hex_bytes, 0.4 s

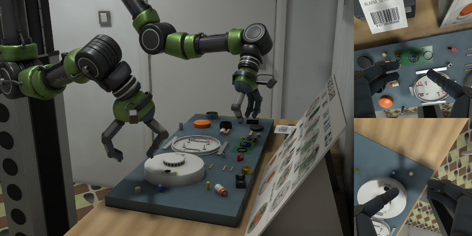R -104 324 794, -4 100 -3, -98 -5 -19, 52, tips 0 -35 132, 12 34 133, -12 34 133. L 193 324 1066, 1 100 0, -58 1 -82, 51, tips 0 35 132, 12 -34 133, -12 -34 133. Base. Camera 431, -1 28 96, 100 3 0

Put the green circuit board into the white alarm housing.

8127F28F7800800800C4E80089F7D58007637D68007637D68108049688008017F2AA78007BE7D18008357DA8008357DA800800800
